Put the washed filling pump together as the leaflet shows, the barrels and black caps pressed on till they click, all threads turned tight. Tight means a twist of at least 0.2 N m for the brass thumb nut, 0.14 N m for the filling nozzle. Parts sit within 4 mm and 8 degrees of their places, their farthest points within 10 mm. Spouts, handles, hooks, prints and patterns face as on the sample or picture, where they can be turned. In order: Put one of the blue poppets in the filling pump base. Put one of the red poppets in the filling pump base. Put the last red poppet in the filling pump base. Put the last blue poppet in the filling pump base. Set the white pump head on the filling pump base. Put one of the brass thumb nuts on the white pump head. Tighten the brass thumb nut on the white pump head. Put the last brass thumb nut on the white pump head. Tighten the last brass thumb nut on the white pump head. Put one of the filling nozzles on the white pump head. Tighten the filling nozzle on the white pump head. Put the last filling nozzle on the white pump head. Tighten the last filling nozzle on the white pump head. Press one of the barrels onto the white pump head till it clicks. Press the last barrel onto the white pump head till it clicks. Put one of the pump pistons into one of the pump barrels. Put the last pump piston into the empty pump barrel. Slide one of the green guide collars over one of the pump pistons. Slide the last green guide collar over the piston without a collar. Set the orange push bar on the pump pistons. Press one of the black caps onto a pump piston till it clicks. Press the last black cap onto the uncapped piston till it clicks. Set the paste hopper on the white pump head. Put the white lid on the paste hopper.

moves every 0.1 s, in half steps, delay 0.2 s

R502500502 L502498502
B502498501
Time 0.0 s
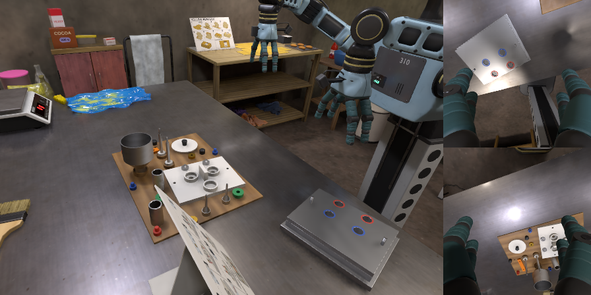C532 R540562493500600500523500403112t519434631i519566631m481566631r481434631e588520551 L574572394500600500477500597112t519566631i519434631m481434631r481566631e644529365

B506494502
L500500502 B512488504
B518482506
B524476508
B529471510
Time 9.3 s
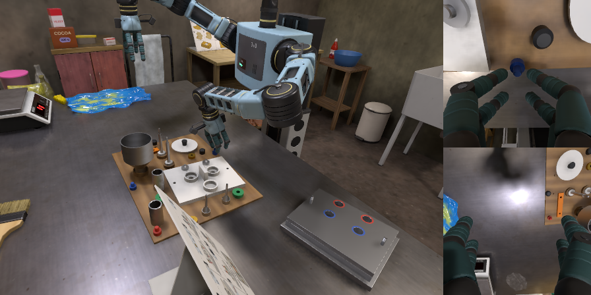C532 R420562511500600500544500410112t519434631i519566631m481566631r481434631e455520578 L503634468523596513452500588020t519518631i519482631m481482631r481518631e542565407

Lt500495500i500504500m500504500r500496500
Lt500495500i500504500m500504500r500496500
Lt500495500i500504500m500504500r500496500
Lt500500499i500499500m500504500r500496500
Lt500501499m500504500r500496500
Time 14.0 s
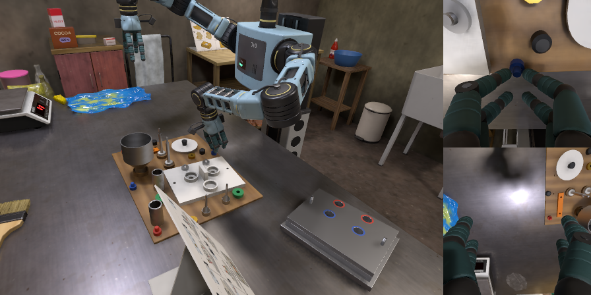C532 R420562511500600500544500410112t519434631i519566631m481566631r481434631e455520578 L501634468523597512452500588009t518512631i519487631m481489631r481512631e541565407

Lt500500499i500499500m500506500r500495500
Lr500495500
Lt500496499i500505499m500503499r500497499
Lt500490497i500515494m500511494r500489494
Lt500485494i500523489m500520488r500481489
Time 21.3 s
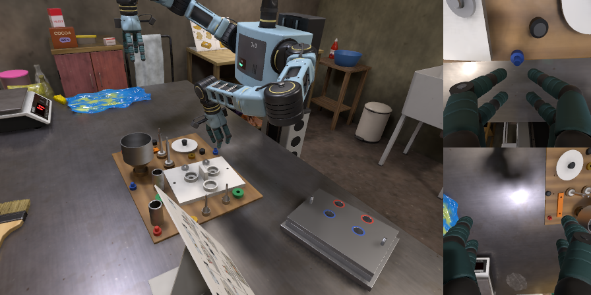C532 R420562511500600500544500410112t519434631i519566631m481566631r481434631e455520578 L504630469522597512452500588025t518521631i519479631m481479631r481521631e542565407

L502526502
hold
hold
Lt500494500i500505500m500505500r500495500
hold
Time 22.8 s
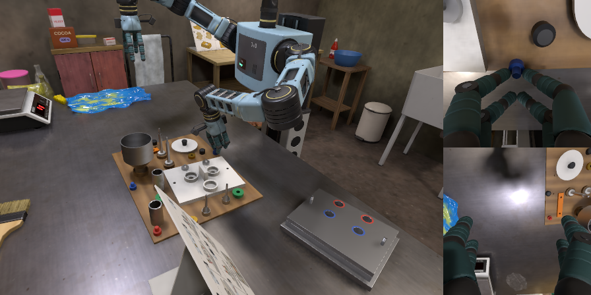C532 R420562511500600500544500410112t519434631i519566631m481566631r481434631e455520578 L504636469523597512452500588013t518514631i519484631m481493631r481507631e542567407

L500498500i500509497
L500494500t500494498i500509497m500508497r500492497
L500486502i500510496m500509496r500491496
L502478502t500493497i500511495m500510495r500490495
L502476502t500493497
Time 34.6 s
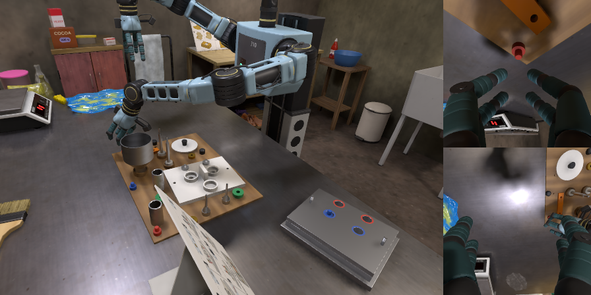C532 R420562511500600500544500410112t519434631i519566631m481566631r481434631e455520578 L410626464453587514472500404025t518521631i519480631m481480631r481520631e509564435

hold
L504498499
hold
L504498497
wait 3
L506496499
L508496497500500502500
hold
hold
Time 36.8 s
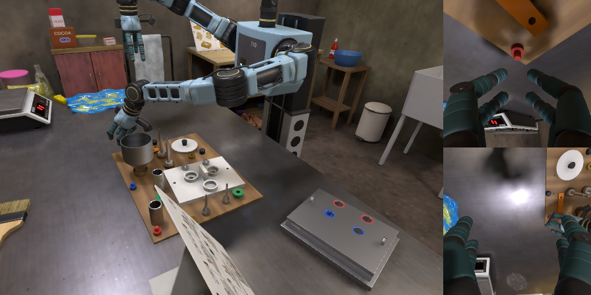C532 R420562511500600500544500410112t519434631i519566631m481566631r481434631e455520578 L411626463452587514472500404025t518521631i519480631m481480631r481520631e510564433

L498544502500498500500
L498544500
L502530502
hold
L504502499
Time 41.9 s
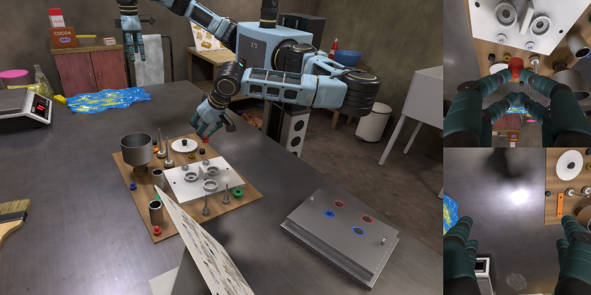C532 R420562511500600500544500410112t519434631i519566631m481566631r481434631e455520578 L497601430468587538423500436005t519509630i519487631m481495630r481505630e591554405

L625518453500518498500
L623518455500518498500e582494555
L623516455500518498500e572500557
L623516455500518498500
L625518453500518498500
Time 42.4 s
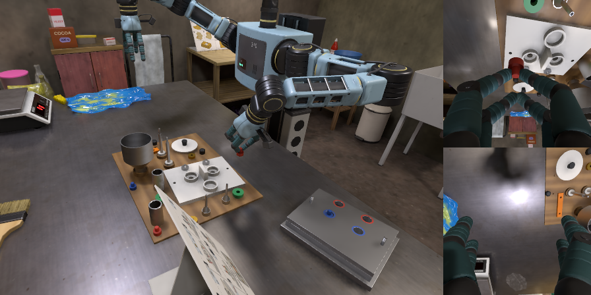C532 R420562511500600500544500410112t519434631i519566631m481566631r481434631e455520578 L524605419474587541416500446005t519509630i519487631m481495630r481505630e612552418

L625518453499518496500
L625518453499518496500
L623516455500518498500e530496540
L623516455500518498500e527498539
L625518455500518498500e520498532
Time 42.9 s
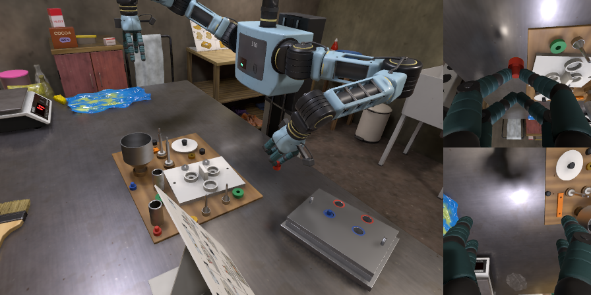C532 R420562511500600500544500410112t519434631i519566631m481566631r481434631e455520578 L551609409480587545409501458005t519509630i519487631m481495630r481505630e623550430

L625520453499518496500e515496524
L623522453499518496500e510498517
L619528456498518498500
L600536464498516498500
L575540474498514498500
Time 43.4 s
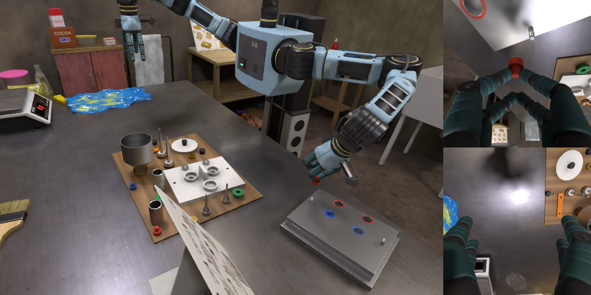C532 R420562511500600500544500410112t519434631i519566631m481566631r481434631e455520578 L578614398487587547404501470005t519509630i519487631m481495630r481505630e626550435

L543528486
L520514495
L506502501500502498500
hold
hold
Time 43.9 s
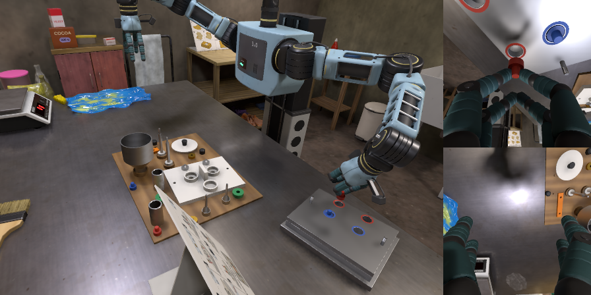C532 R420562511500600500544500410112t519434631i519566631m481566631r481434631e455520578 L588619394490588547403502476005t519509630i519487631m481495630r481505630e626550435

hold
Lt500487494i500525486
hold
L499500504
hold
hold
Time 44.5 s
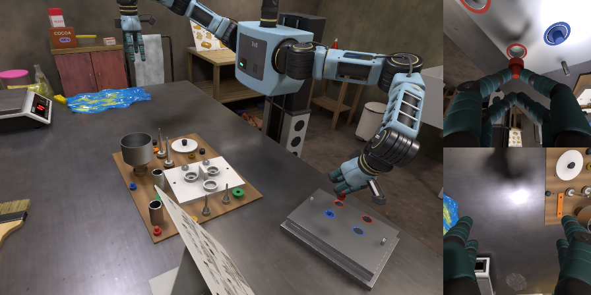C532 R420562511500600500544500410112t519434631i519566631m481566631r481434631e455520578 L588619394491587547403502477005t519509630i519488630m481495630r481505630e626550434

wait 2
L502502502
L502508502
L504512501498500500500
L504512499
L504512499
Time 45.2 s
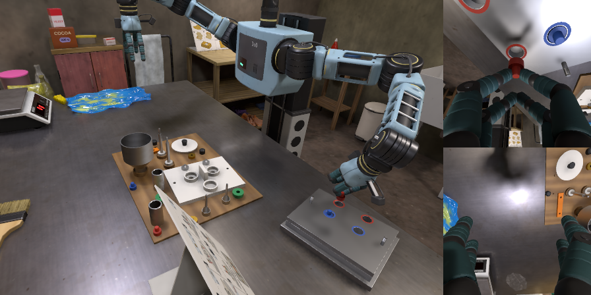C532 R420562511500600500544500410112t519434631i519566631m481566631r481434631e455520578 L588620394491587548403502477005t519509630i519488630m481495630r481505630e626550434

L502512500
L500512502
L500512502
L500512502
L502512502498500502500
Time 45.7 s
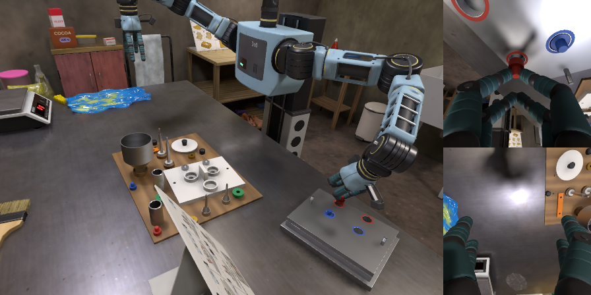C532 R420562511500600500544500410112t519434631i519566631m481566631r481434631e455520578 L588624394490588547403502477005t519509630i519488630m481495630r481505630e625551433

L502512502
L501512504
L500512502500500500500
L500512502
hold
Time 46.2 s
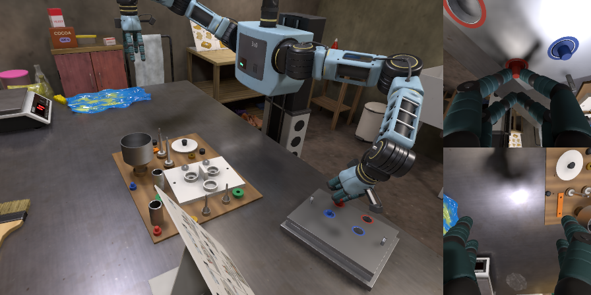C532 R420562511500600500544500410112t519434631i519566631m481566631r481434631e455520578 L588627394490588547403501477005t519509631i519488630m481495630r481505630e625551433

L500498502
hold
hold
hold
hold
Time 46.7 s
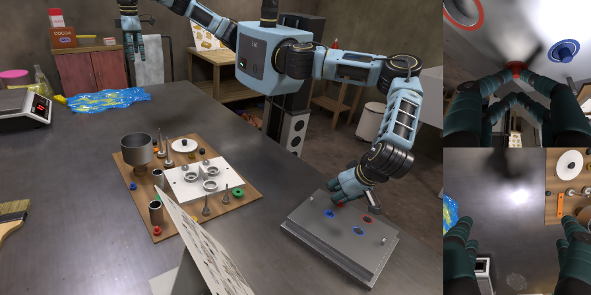C532 R420562511500600500544500410112t519434631i519566631m481566631r481434631e455520578 L588627394490588547403501477005t518509631i519488630m481495630r481505630e625551433

hold
L503498504t500489496i500519491m500515492r500485492
L503496504t500496499i500507498m500505498r500495498
Lt500501500i500499500m500499500r500501500
Lt500503499i500497500m500497500r500503500
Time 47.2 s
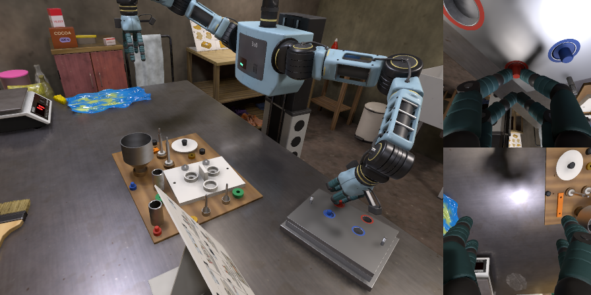C532 R420562511500600500544500410112t519434631i519566631m481566631r481434631e455520578 L588627394490588547403501477007t518511631i519488630m481494630r481506630e625551433

L500498502t500504499i500495500m500495500r500505500
Lt500509499i500489500m500489500r500511500
Lt500510500i500491500m500489500r500511500
Lt500507501i500497501m500491501r500509501
L500494502t500501501
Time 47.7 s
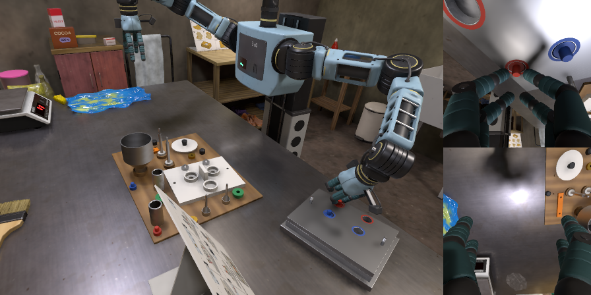C532 R420562511500600500544500410112t519434631i519566631m481566631r481434631e455520578 L588627394490588547403501477025t518519630i519479631m481485630r481515630e625551433

L496474503496500499500
L488452500492500499500
L455440494483502496500
L421440484477504495500e492492489
L392454478475504493500e477500465
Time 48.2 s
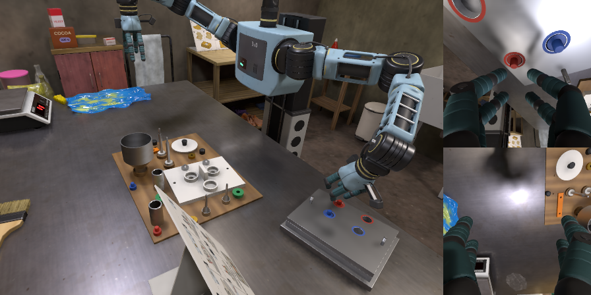C532 R420562511500600500544500410112t519434631i519566631m481566631r481434631e455520578 L583619393491591541403501477025t518520631i519479631m481480631r481520631e626549434

L379468474475502495500e467506452
L373480473475502495500e458506443
L371486473475502497500e447506437
L371488475475504497500e436508432
L371488475475504497500e428512431
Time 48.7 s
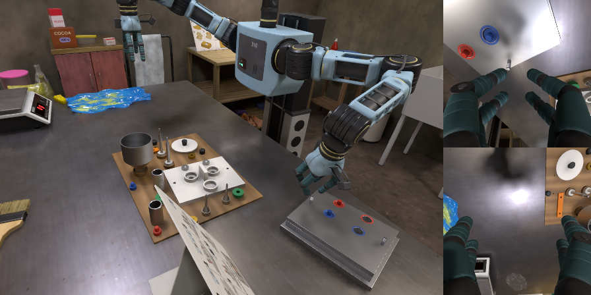C532 R420562511500600500544500410112t519434631i519566631m481566631r481434631e455520578 L559613387497597524402502479025t518520631i519479631m481480631r481520631e618549424

L371490475473504498500
L371490475473502498500
L371492475473502498500
L371490475473502498500
L371490475475504495500
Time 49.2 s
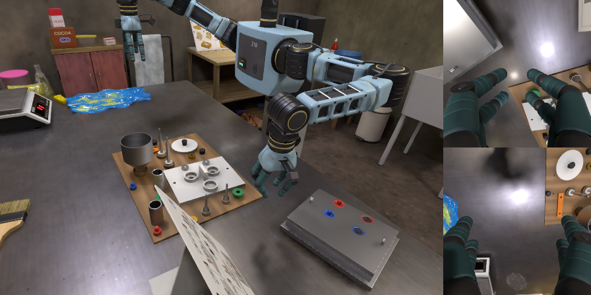C532 R420562511500600500544500410112t519434631i519566631m481566631r481434631e455520578 L527611380500600504402501482025t518520631i519479631m481480631r481520631e600552409

L371490475475504495500
L371492475473504498500
L371492475473504498500
L371496475471504498500e374506491
L371500475471504498500e367504502
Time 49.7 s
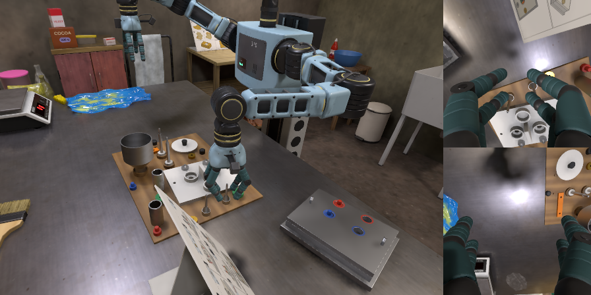C532 R420562511500600500544500410112t519434631i519566631m481566631r481434631e455520578 L501610374503599487401501484025t518520631i519479631m481480631r481520631e574556401

L373510475469504498500e371506514
L376522477467504496500e368508526
L386546479463504497500
L401564483463504497500
L432576489467506498500
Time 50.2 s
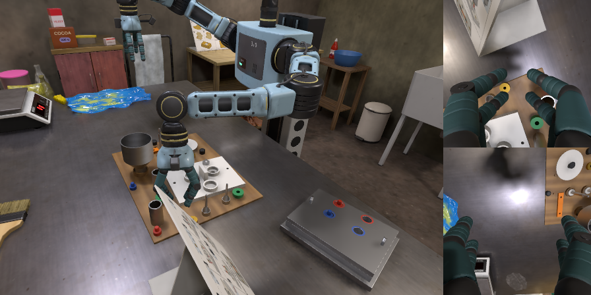C532 R420562511500600500544500410112t519434631i519566631m481566631r481434631e455520578 L473613368506594466401501486025t518520631i519479631m481480631r481520631e545557405

L463574495474504500500
L488552498484504500500
hold
hold
L504500501498500500500
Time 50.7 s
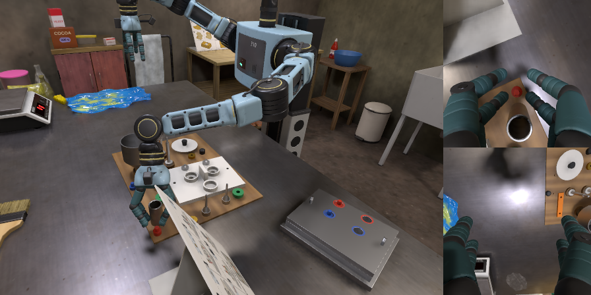C532 R420562511500600500544500410112t519434631i519566631m481566631r481434631e455520578 L463626366505587451401500489025t518520631i519479631m481480631r481520631e534563410

hold
hold
L502512500
L502526500
L502538500
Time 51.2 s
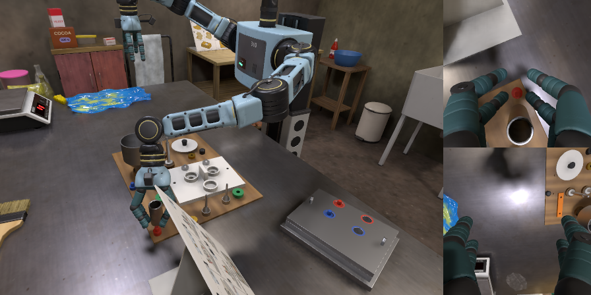C532 R420562511500600500544500410112t519434631i519566631m481566631r481434631e455520578 L464627366505587450401500489025t518520631i519479631m481480631r481520631e534563410

L502538500
L500524500
L502510502
hold
Lt500495500i500506500m500505500r500495500
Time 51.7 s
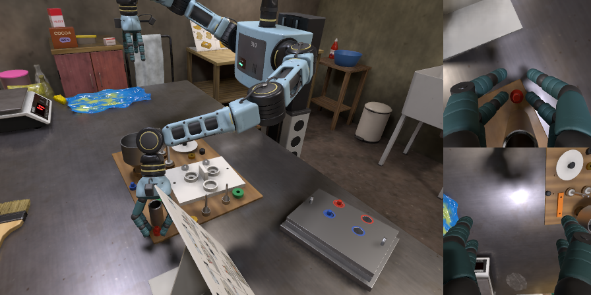C532 R420562511500600500544500410112t519434631i519566631m481566631r481434631e455520578 L464634365506587450401500489025t518520631i519479631m481480631r481520631e533566412

L502498502
Lt500495500i500506500m500505500r500495500
Lt500495500i500506500m500505500r500495500
Lt500495500i500506500m500505500r500495500
Lt500495500i500506500m500505500r500495500
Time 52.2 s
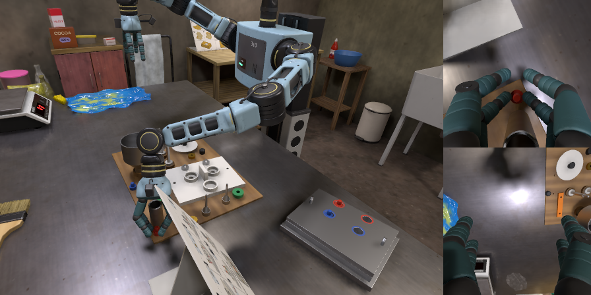C532 R420562511500600500544500410112t519434631i519566631m481566631r481434631e455520578 L464634365505587450401500489012t518514631i519486632m481486631r481515631e533566412

Lt500495500i500506500m500503500r500497500
Lt500495500i500506500m500500499r500500499
Li500503499m500503499r500498499
L502492502t500497498i500506497m500509497r500491497
L502486502t500492495i500514492m500517493r500483493
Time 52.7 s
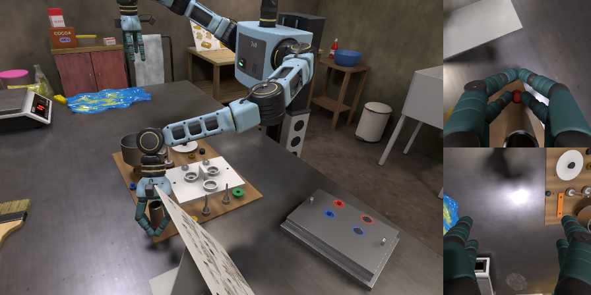C532 R420562511500600500544500410112t519434631i519566631m481566631r481434631e455520578 L464634365505587450401500489000t518507632i519493632m481487631r481513631e533566412

L502478502t500492495i500515492m500517492r500482492
L501476504t500499499i500504498m500507497r500493497
L501480504i500502499m500506498r500494498
Lt500499500
Lt500499500
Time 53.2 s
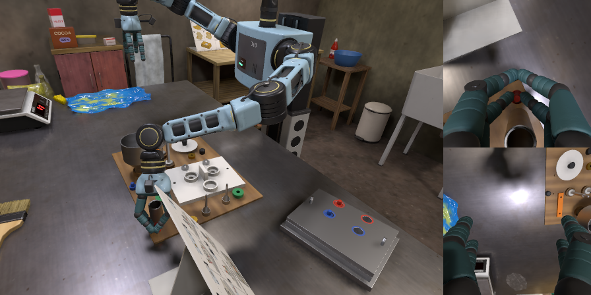C532 R420562511500600500544500410112t519434631i519566631m481566631r481434631e455520578 L464630366505587450401500489000t518507630i519495630m481489631r481512631e533565411

L502498502
hold
L504494501500498500500
L510474503500492500500
L523450503500482500500t500498499
L551436505500472500500
L582436507500464500500
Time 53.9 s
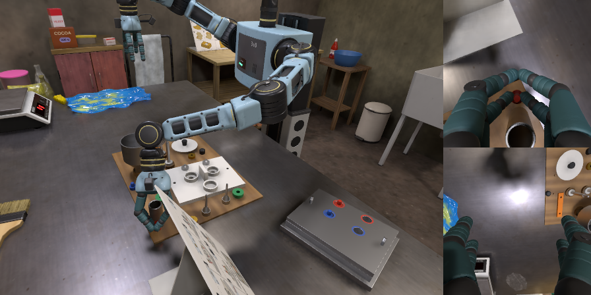C532 R420562511500600500544500410112t519434631i519566631m481566631r481434631e455520578 L465626366508587451401500485000t518508631i519494630m481488632r481512631e535563410

L608448508500460500500
L622464510500460498500
L628478509500460498500
L631488511502462498500
L631494511502464498500
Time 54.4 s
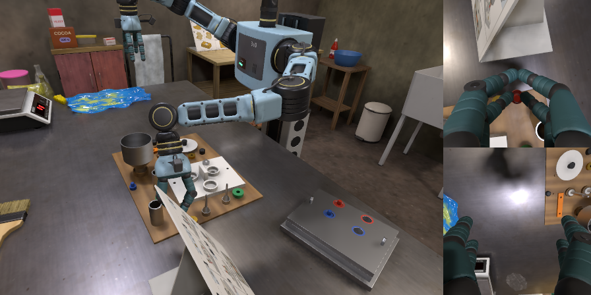C532 R420562511500600500544500410112t519434631i519566631m481566631r481434631e455520578 L484616367519586453408499461000t518507630i519494630m481488632r481512631e552559403

L631498511502466498500
L631498511502466498500
L631500511502466498500
L631500512502466500500
L631500512500466500500
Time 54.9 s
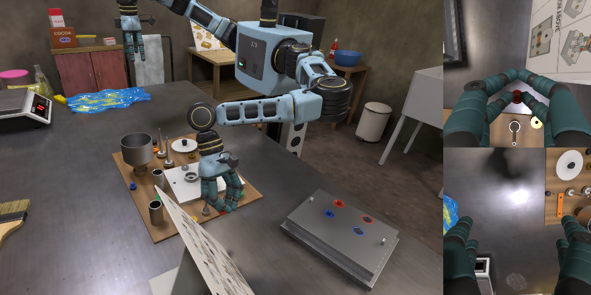C532 R420562511500600500544500410112t519434631i519566631m481566631r481434631e455520578 L516615369532587461423499436000t518507630i519494630m481488632r481512631e574557401

L631498512502466498500
L631498511502464498500
L631498511502464498500
L631500512500466498500
L631498512500466498500e585486547
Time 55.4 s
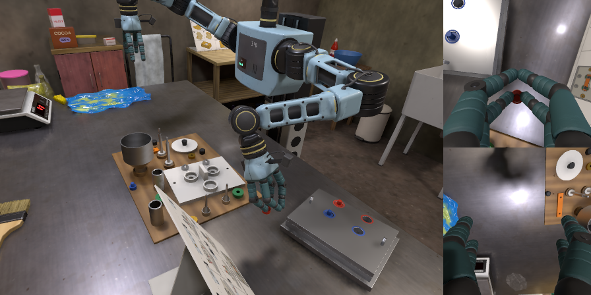C532 R420562511500600500544500410112t519434631i519566631m481566631r481434631e455520578 L542616371539587470440499420000t518507630i519494630m481488632r481512631e595553407

L631498512502466500500e580490552
L631498512502466500500
L629500513502466500500
L629500513500466498500
L629498513500466498500e557488563
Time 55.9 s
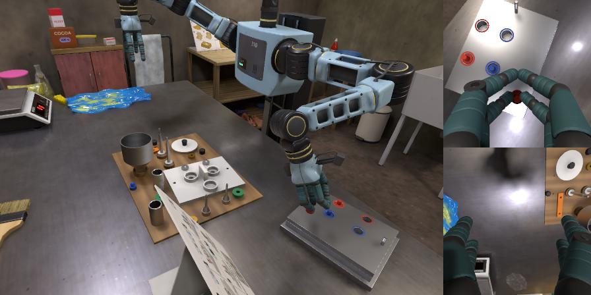C532 R420562511500600500544500410112t519434631i519566631m481566631r481434631e455520578 L571616373546587481463500407000t518507630i519494630m481488632r481512631e614550419

L629502513500464498500e548492558
L625508513500464500500e540494553
L602520510500468500500e525492537
L576528510500474500500e513498520
L541522507500482498500e505502507
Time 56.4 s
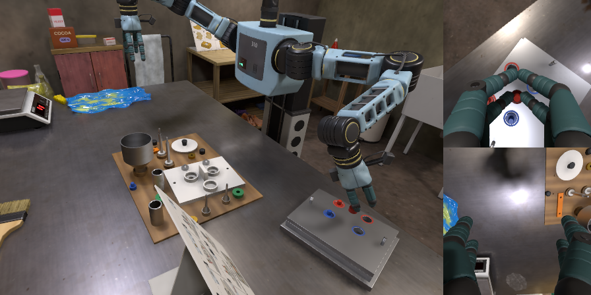C532 R420562511500600500544500410112t519434631i519566631m481566631r481434631e455520578 L599617375549587495489500401000t518507630i519494630m481488632r481512631e624547432

L519510504
hold
hold
hold
L501502504
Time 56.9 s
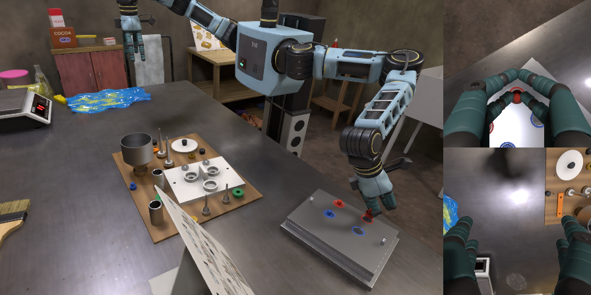C532 R420562511500600500544500410112t519434631i519566631m481566631r481434631e455520578 L607620376550587500499500400000t518507630i519494630m481488632r481512631e625548433

L499506504
L498510502
L498512502
L500512502
L501512504
L503512504
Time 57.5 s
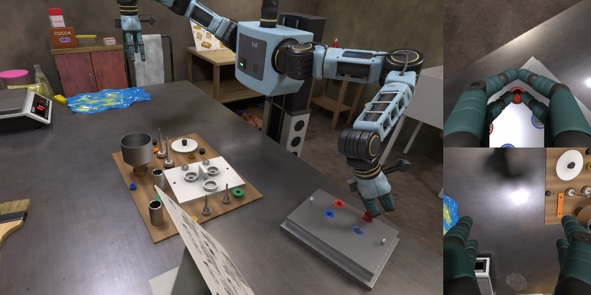C532 R420562511500600500544500410112t519434631i519566631m481566631r481434631e455520578 L606623376550587500499500400000t518507630i519494630m481488632r481512631e624548432

L500512502
L500512502
L500512502
L500512502
L500512502
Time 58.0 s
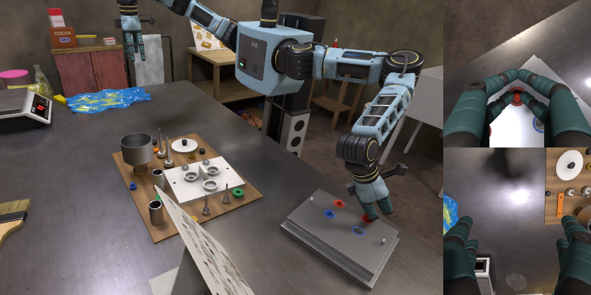C532 R420562511500600500544500410112t519434631i519566631m481566631r481434631e455520578 L606626376550587500499500400000t518507630i519494630m481488632r481512631e624548431

hold
L502498502
hold
hold
hold
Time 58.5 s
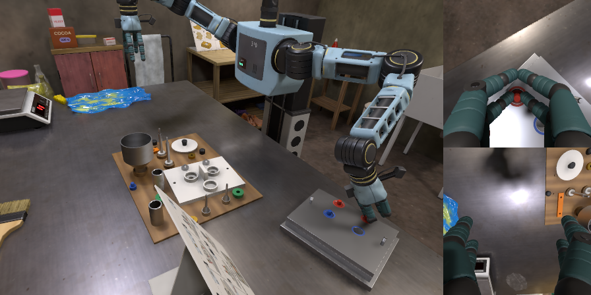C532 R420562511500600500544500410112t519434631i519566631m481566631r481434631e455520578 L606627376550587500499500400000t518507630i519494630m481489631r481512631e623548431

hold
hold
hold
hold
L501496504t500501500i500501499m500504498r500496498
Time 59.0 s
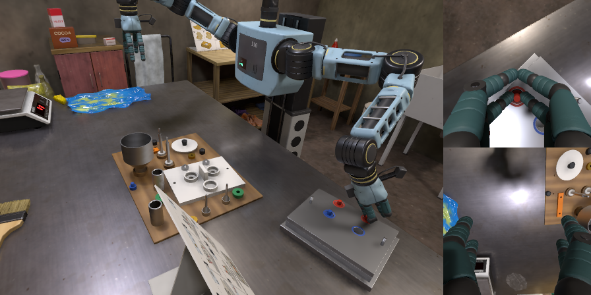C532 R420562511500600500544500410112t519434631i519566631m481566631r481434631e455520578 L606627376550587500499500400000t518507630i519494630m481488631r481511631e623548431

Lt500506500i500494500m500498499r500502499
Lt500511501i500487501m500493500r500507500
L500498502t500511501i500487501m500492500r500508500
Lm500493500r500507500
Li500495500r500504500
L500496502
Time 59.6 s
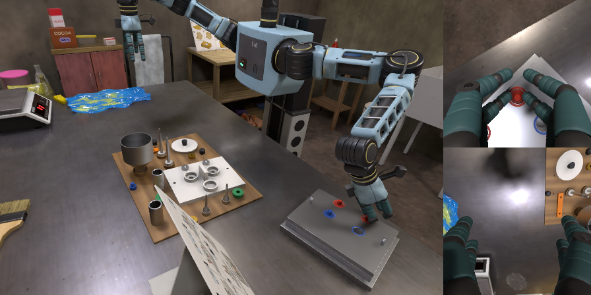C532 R420562511500600500544500410112t519434631i519566631m481566631r481434631e455520578 L606626376550587500499500400021t518519631i519482631m481481631r481519631e623548431

L502478502
L503456504
L501428504
L501412504e511490519
L501414504
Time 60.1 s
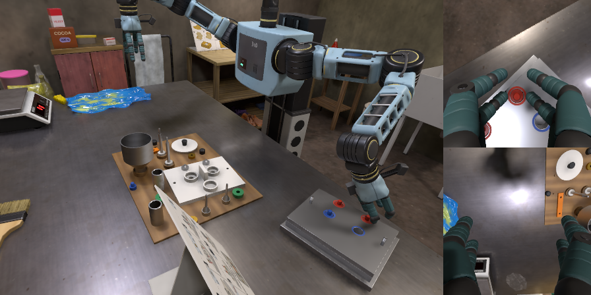C532 R420562511500600500544500410112t519434631i519566631m481566631r481434631e455520578 L606622376550587500499500400025t518520631i519480631m481479631r481521631e624546433

L502428502
L500456502e501486504
Le498486500
hold
hold
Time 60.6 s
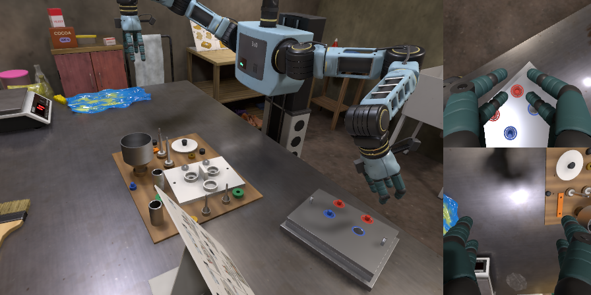C532 R420562511500600500544500410112t519434631i519566631m481566631r481434631e455520578 L606606376550587500499500400025t518520631i519480631m481479631r481521631e626544435

L503498504
B500500499
B500502491
B500506477
B500510461
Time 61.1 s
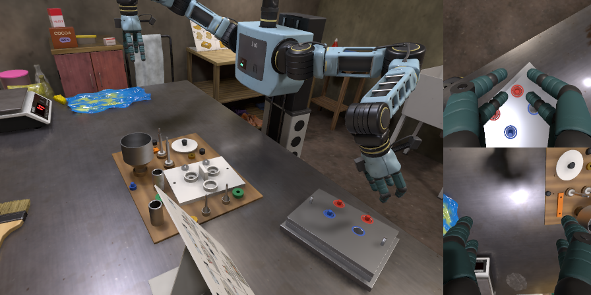C532 R420562513500600500542500409112t519434631i519566631m481566631r481434631e456520579 L604606375550587499497500400025t518520631i519480631m481479631r481521631e625543435

L500500500 B500513447
B500515437
B500516431
B500517429
B501516432
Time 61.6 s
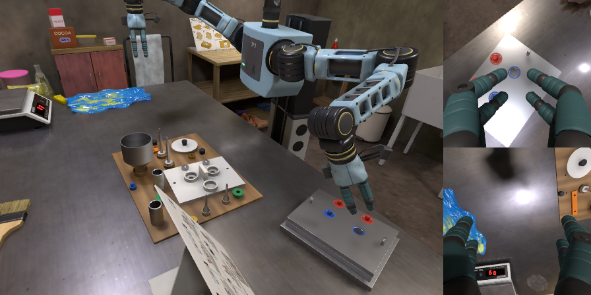C532 R422562533500600500524500403112t519434631i519566631m481566631r481434631e470520591 L576607363549587490479500402025t518520631i519480631m481479631r481521631e607543417

B501515439
B500512450
B500508464
B500504480
hold
